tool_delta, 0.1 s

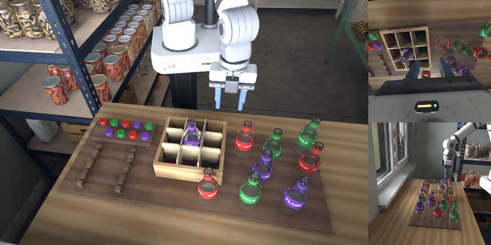R 100 462 499, 0 100 0, 98 0 -18, 50. Camera 702, -4 73 69, 100 5 0

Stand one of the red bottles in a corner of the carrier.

R507543524500500500500
